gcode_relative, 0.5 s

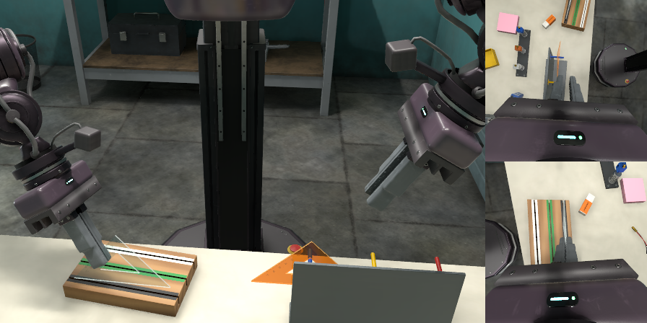R 611 -174 64, 29 46 -84, 95 -23 21, 1. L 656 173 197, -6 -49 -87, -99 11 1, 13. Camera 1145 12 548, -85 1 -53, 1 100 0

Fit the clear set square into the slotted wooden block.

T1 G91 G1 X-2.4 Y0.6 Z-4.3 A0.0 B0.0 C0.0 S0.0
